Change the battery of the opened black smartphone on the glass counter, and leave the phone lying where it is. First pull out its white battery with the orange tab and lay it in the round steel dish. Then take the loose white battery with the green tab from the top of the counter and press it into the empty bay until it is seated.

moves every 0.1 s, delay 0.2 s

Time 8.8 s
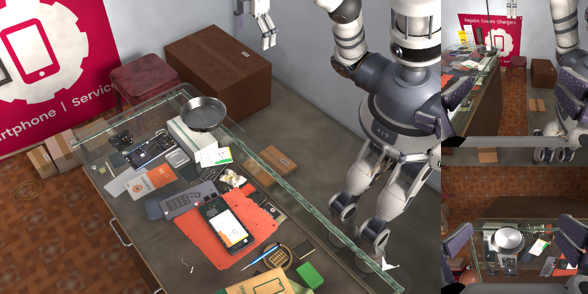C548 R516673513500600500560500420120e575645503 L600685423435519574574496567120e699702381

hold
R492502494503495501500
R479505486507487503500
R463513474508477507500
R451520464507468511500
R445525456504463515500
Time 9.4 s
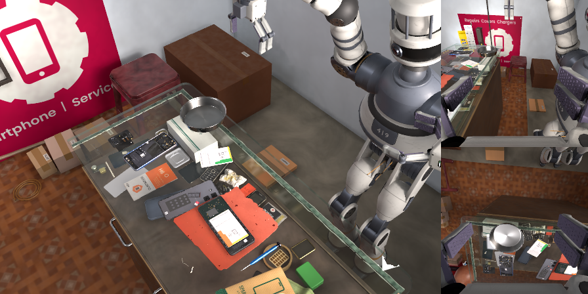C548 R510674509497600506569506428120e573646502 L600685423435519574574496567120e699702380

R445526452499462517500e491511487
R447525448495463519500
R451523445493465521500
R457520444492469523500
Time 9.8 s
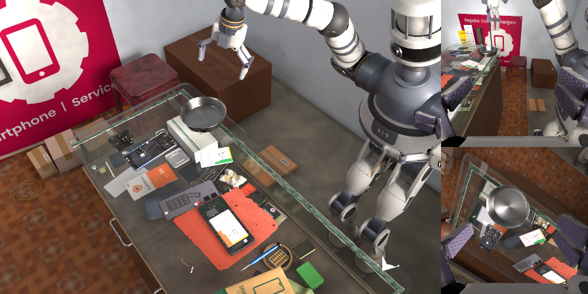C548 R489684490475597501593524471120e567651497 L600685423435519574574496567120e699702381

R462516444490473524500
R469511448489479525500e507501492
R475507452489484524500e508500494
R480504456490489523500e509499496
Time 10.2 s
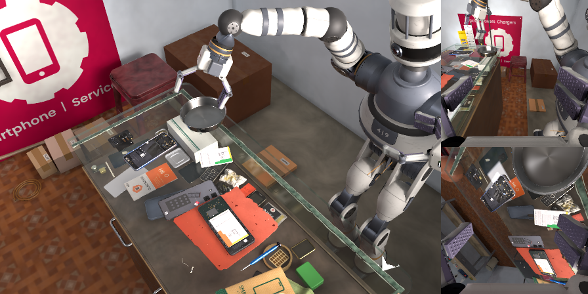C548 R473692467453585475587549505120e566654494 L600685423435519574574496567120e699702381

R485501461490494522500e508497498
R490501467489500520500
R495501471488505517500
R501502476486510512500
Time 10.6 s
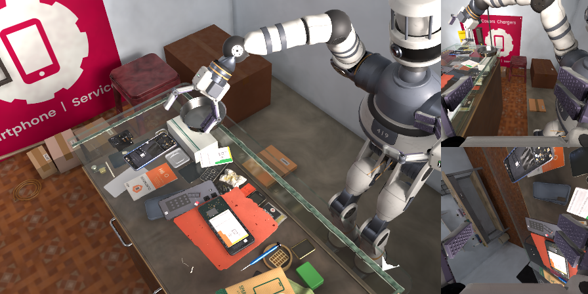C548 R466694449435563456567574506120e568654492 L600685423435519574574496567120e699703380

R506504479482513506500
R511506482478517500500
R515506483473519494500
R517506483468519489500e490493519
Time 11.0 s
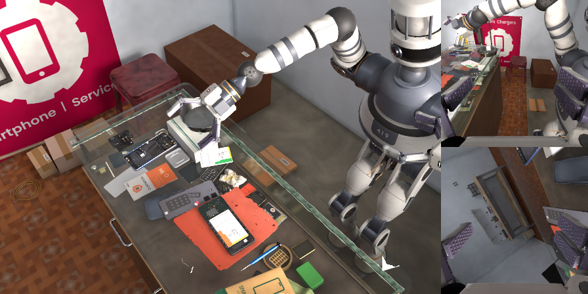C548 R467696439422543456556580479120e571653492 L600685423435519574574496567120e699703380

R517504483463519486500e486495520
R514502485460518484500e489498514
R512502486459517483500e490500509
R510500488459517482500
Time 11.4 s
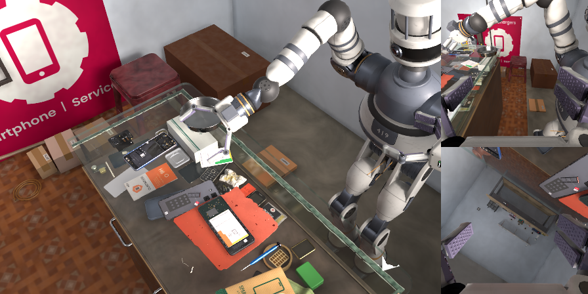C548 R475698432417538460554541427120e567650499 L600685423435519574574496567120e699703380

R508500490458517482500
R506501491458516482500
R504500492458516483500
R504499493458516483500
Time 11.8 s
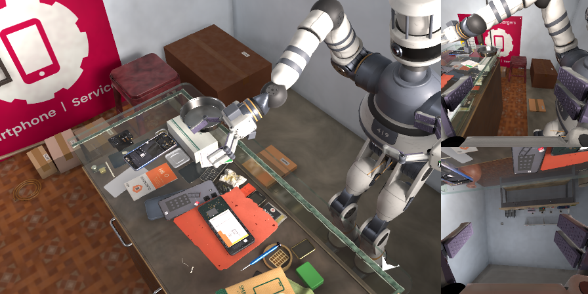C548 R478698428417537459539486409120e564650501 L600685423435519574574496567120e699702381

R503499494459517483500
R502500494459517483500
R502500493458517484500
R503501492458516484500
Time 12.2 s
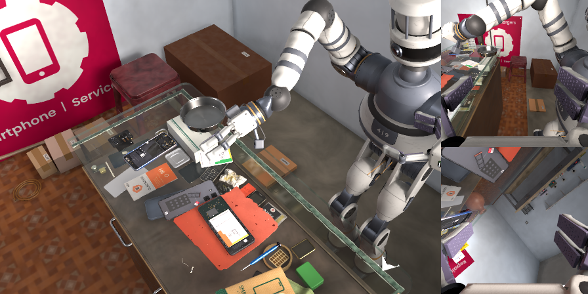C548 R480697425416535458507431428120e559652504 L600685423435519574574496567120e699702381

R503501491458516484500
R503503490458516484500
R504505488458517484500
R506507483457517483500
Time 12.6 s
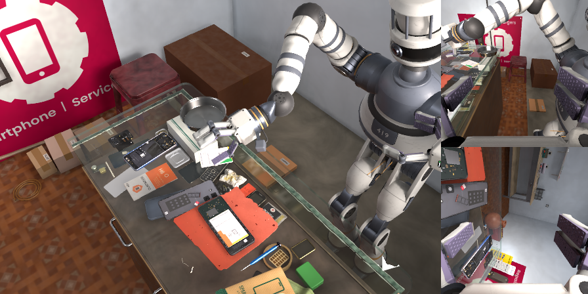C548 R481698422415532459473405481120e553655505 L600685423435519574574496567120e699702381

R508509478458516483500
R512514471459515482500
R517519464460515480500
R521524459463513479500
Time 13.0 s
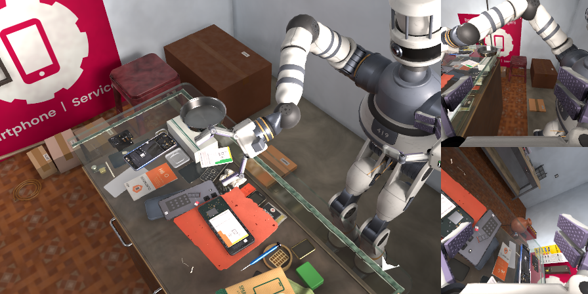C548 R484701415414532461452423543120e549662501 L600685423435519574574496567120e699702381

R525526456467511479500
R525526459473508481500
R522522466480505484500
R516515477488502490500
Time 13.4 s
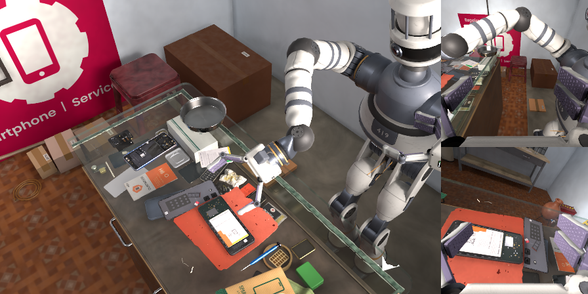C548 R494711398418540460447471580120e549672489 L600685423435519574574496567120e699702381

R508506490495500496500
R502501498
hold
hold
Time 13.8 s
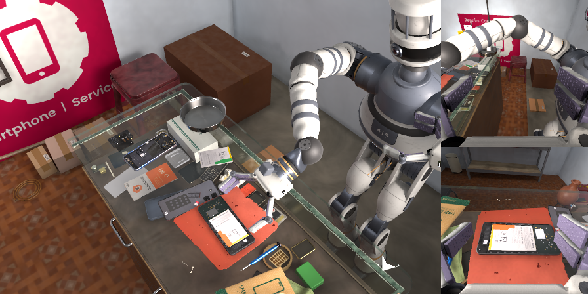C548 R500716391421544456448490585120e551678482 L600685423435519574574496567120e699702381

R499512495500500502500
R499523492499500503500
R500528492499500503500
R499522495
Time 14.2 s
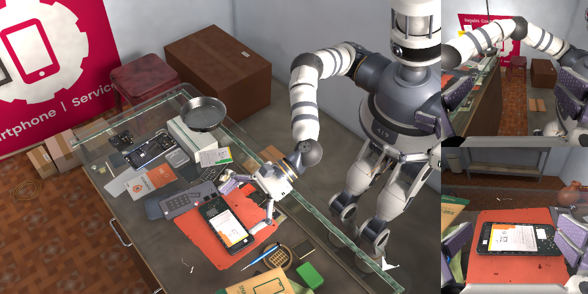C548 R499719390421543456448490585120e551679481 L600685423435519574574496567120e699702381

R500515498
R500508499
hold
R500501500
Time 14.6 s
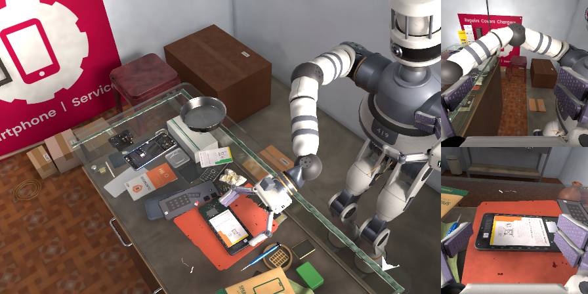C548 R499727388420541456448489585120e552685478 L600685423435519574574496567120e699702381

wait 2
R500502501
R500504501
R500505501
R500504500
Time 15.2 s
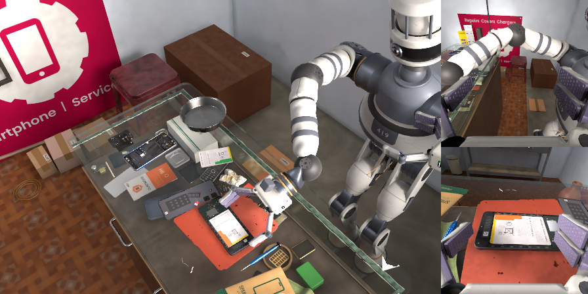C548 R499727388420541456448489585120e551685478 L600685423435519574574496567120e699702381

R500503500
hold
hold
R500501500500500500491
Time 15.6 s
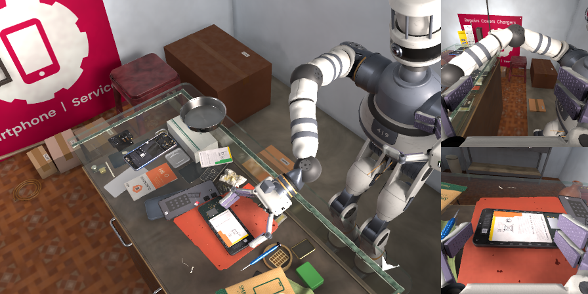C548 R499729388420541456448489585120e551686478 L600685423435519574574496567120e699702381

hold
hold
hold
hold
R498501500499500499493
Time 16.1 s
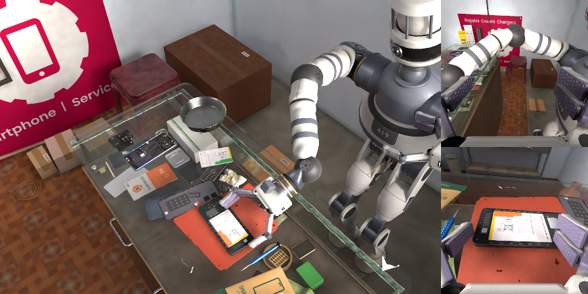C548 R499729388420540456448488585116e552686478 L600685423435519574574496567120e699702381

R498501500499500499497
hold
hold
R499500500501500500500
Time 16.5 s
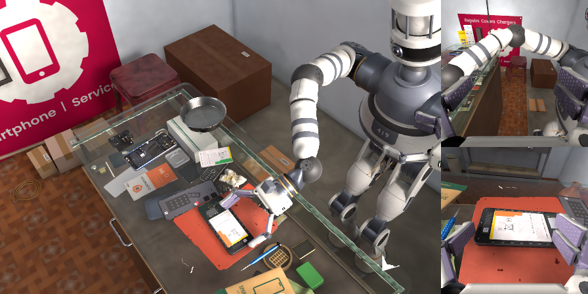C548 R499729388420541456448488585115e551686478 L600685423435519574574496567120e699702381

R499499500502500501500
R499499499502500501497
hold
R500500500501500501497
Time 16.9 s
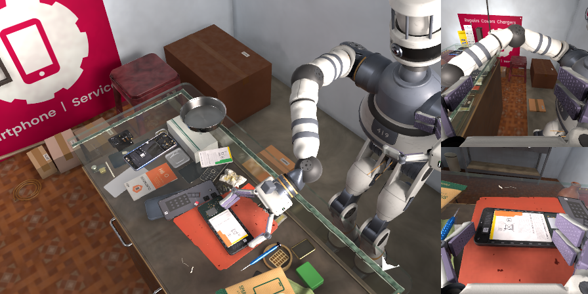C548 R499729388419541457448486584115e552686477 L600685423435519574574496567120e699702381

hold
hold
hold
R500500500500500500508
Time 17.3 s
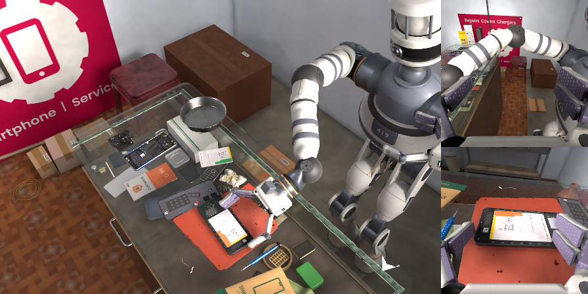C548 R499729388419540457448486584115e552686477 L600685423435519574574496567120e699702381

hold
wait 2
Re492510503
Re486518505
Re485522506
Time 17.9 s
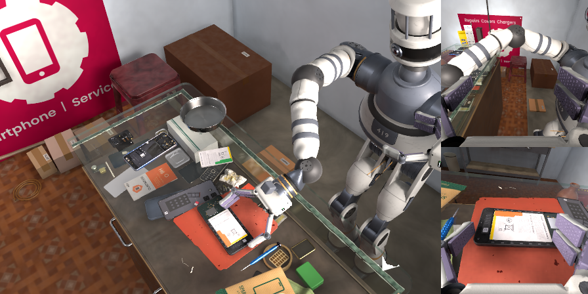C548 R499729388419540457448486585116e552686477 L600685423435519574574496567120e699702381

R499501500e487522505
Re490521504
hold
hold
